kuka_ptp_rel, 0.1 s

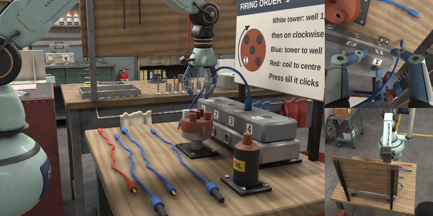R joints -6 34 78 5 58 -76, 583 86 159, 5 9 -100, 17 98 9, 62, tips 0 -39 147, 34 20 147, -34 20 147. Torso joints 290. Base. Camera 104 -855 326, 33 92 -21, 94 -34 -1

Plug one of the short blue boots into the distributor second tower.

PTP_REL {A1 -3.60, A2 0.27, A3 0.62, A4 -3.14, A5 -0.64, A6 5.82}
GRIP(61.7)
